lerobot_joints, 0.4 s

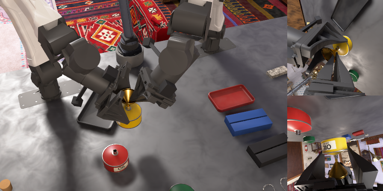R joints 19 -25 141 15 59 -24, 322 -131 911, 44 70 -56, -85 53 0, 69. L joints 45 31 65 54 63 38, 326 -113 958, -2 -63 -78, 24 75 -61, 5. Camera 827 -305 1519, -64 28 -72, 40 92 0
{"right_j1.pos": 19.2, "right_j2.pos": -25.0, "right_j3.pos": 141.0, "right_j4.pos": 14.5, "right_j5.pos": 58.8, "right_j6.pos": -23.9, "right_grip.pos": 92, "left_j1.pos": 45.2, "left_j2.pos": 31.4, "left_j3.pos": 65.4, "left_j4.pos": 54.4, "left_j5.pos": 62.7, "left_j6.pos": 38.0, "left_grip.pos": 7}

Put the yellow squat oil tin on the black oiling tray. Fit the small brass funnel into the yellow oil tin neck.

{"right_j1.pos": 19.2, "right_j2.pos": -24.9, "right_j3.pos": 141.0, "right_j4.pos": 15.2, "right_j5.pos": 59.2, "right_j6.pos": -23.9, "right_grip.pos": 78, "left_j1.pos": 46.5, "left_j2.pos": 32.3, "left_j3.pos": 65.1, "left_j4.pos": 54.7, "left_j5.pos": 65.6, "left_j6.pos": 38.0, "left_grip.pos": 0}
